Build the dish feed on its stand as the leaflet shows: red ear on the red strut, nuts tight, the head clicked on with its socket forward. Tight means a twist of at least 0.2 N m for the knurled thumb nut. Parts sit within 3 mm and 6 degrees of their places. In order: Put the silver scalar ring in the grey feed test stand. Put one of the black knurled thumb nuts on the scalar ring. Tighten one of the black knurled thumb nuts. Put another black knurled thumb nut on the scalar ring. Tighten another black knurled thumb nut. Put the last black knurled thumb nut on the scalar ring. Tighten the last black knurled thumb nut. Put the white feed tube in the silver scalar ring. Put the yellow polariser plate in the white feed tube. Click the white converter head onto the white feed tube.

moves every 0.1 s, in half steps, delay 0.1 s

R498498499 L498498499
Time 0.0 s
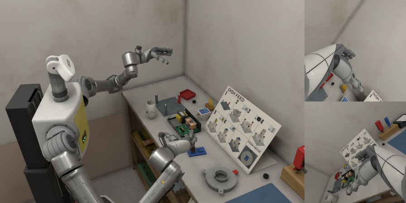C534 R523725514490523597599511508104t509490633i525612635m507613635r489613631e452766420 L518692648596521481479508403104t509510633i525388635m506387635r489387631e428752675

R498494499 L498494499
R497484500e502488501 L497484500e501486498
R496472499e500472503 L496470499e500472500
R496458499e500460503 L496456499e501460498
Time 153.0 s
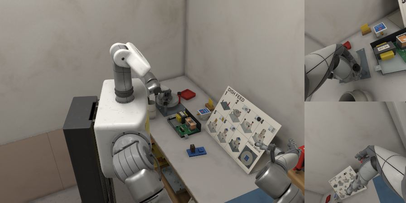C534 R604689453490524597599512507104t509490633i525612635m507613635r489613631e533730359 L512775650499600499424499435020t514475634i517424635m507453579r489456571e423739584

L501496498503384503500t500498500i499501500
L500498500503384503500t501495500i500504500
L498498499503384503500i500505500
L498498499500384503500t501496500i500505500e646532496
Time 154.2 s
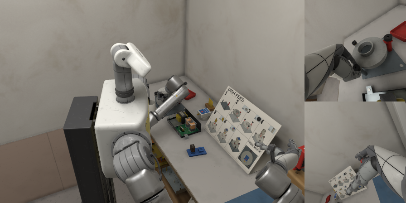C534 R604689453490524597599512507104t509490633i525612635m507613635r489613631e533730359 L512775651500600500561500421010t516468634i516431635m507453577r489456568e473762573

L498498499500564500500t501484496i503517495m500500497r500500497e419494501
L497498500500590500500t501484496m500500497r500499497
L497498497498604499500t501484496m500500497r500499497
L497498497500608497500t501484495m500500497r500499497e368456513
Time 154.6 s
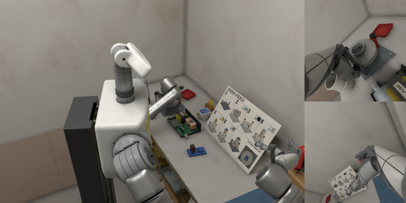C534 R604689453490523597599512507104t509490633i525612635m507613635r489613631e533730359 L512775651499600500516500401010t516468634i517431635m507453573r489456565e458760573

L498498499500608497500t501484495m500500497r500499497
L498498499500606497500t501484495m500500497
L497498497498608496500t501484495m500500497r500499498
L497498497498608496500t501484495m500499498r500499499
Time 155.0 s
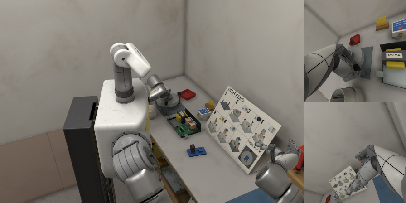C534 R604689453490523597599511507104t509490633i525612635m507613635r489613631e533730359 L512775650498600500444499417010t516467634i517431635m507452570r489455561e433749578

L497498497498608496500t501485495
L497498497498606496500t501485495e456382585
L496498499497606497500t501485496e490396585
L496498499497606497500t501485496
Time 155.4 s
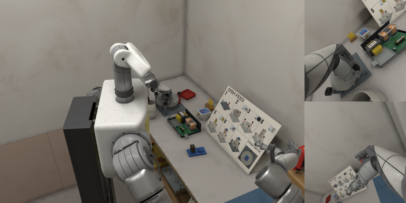C534 R604689453490523597599511507104t509490633i525612635m507613635r489613631e533730359 L512775650499600501402499479010t516467634i517431635m507452568r489454560e417726593

L498498499497606497500t501485496e550442575
L497496497497606500500t501485496
L497496497497608500500t501484495
L498498499497608500500t501484495
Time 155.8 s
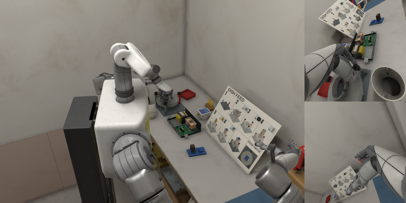C534 R604689453490524597599512507104t509490633i525612635m507613635r489613631e533730359 L512775650500600501415499552010t516467634i516431635m507452568r489454560e425713609

L498498499499606502500t501484495
L497496497499600502500t501488497i502513496
L497496497499572502500t500496499i500504499
L498496499499540502500t500500499i500499500
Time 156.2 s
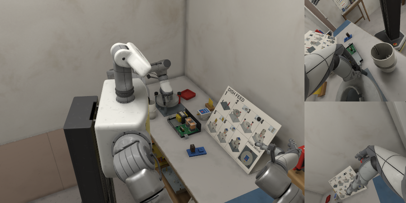C534 R604689453490524597599512507104t509490633i525612635m507613635r489613631e533730359 L512775650501600500470500596011t515468634i516431635m507452568r489454560e443708619

L497498497502520501500t500500499
L497498497502502501500t500501500i500499500
L497498497502460501500i500499500
L500498497500416500500t499502500i500497500
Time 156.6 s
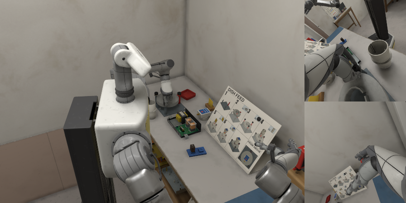C534 R604689453490524597599512507104t509490633i525612635m507613635r489613631e533730359 L512775650500600500479500598014t515470634i516429636m507452568r489454560e447707621

L497498497500390500500t499504500i500496500m500501503r500501503
L497496497501384498500m500501507r500502506
L497496497501384498500m499502508r500503507
L498496499501386498500m499501507r500502507
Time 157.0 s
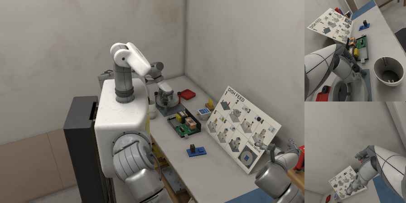C534 R604689453490524597599511507104t509490633i525612635m507613635r489613631e533730359 L512775650498600500418499557019t515474634i516425636m507453573r489455565e431711613

L498498499503386497500m499500505
L501498498504386495500r500500503e444554423
L500496497504386495500e474590412
L503494497504386495500m500499502
